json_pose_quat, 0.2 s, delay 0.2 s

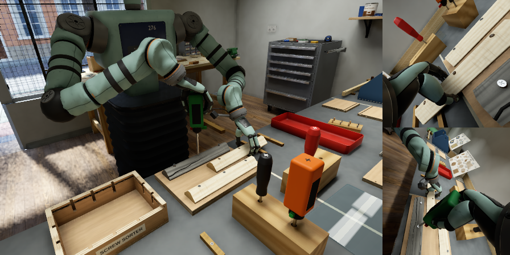R 419 -14 1007, -7 5 -100, 56 83 0, 36, tips 21 16 104, 17 64 105, 3 65 104. L 473 157 827, 0 -1 -100, -100 -2 0, 42, tips 13 -11 105, 17 -66 105, 4 -66 105. Base. Camera 933 -387 1251, -75 51 -43, 58 81 -5
{"right": {"position": [0.419, -0.014, 1.007], "rotation": [0.043, -0.292, -0.955, -0.015], "gripper": 0.036, "thumb": [0.021, 0.016, 0.104], "index": [0.017, 0.064, 0.105], "middle": [0.003, 0.065, 0.104]}, "left": {"position": [0.473, 0.157, 0.827], "rotation": [0.002, 0.715, -0.699, 0.003], "gripper": 0.042, "thumb": [0.013, -0.011, 0.105], "index": [0.017, -0.066, 0.105], "middle": [0.004, -0.066, 0.105]}, "base": [0.000, 0.000, 0.000]}

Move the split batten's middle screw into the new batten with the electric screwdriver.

{"right": {"position": [0.419, -0.015, 0.995], "rotation": [0.044, -0.292, -0.955, -0.012], "gripper": 0.021, "thumb": [0.016, 0.040, 0.097], "index": [0.017, 0.047, 0.101], "middle": [0.003, 0.058, 0.103]}, "left": {"position": [0.474, 0.157, 0.827], "gripper": 0.027, "thumb": [0.014, -0.041, 0.097], "index": [0.017, -0.047, 0.101], "middle": [0.004, -0.054, 0.102]}}
